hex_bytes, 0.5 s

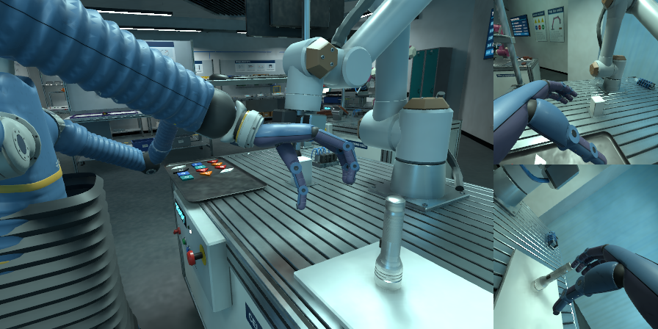R 124 177 460, 46 86 -23, 88 -48 1, 76, tips 15 -4 142, 23 87 142, 6 87 142, -10 88 137. L -92 127 1101, 47 66 -59, -85 16 -50, 116, tips 15 27 139, 23 -111 142, 6 -111 142, -11 -111 137. Camera 367, -1 26 96, 100 5 0

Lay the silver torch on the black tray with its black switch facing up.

8DF89C9167925C6419582800800800800800800800800800800800800800800800800800800000800800800800800800800800800800800800
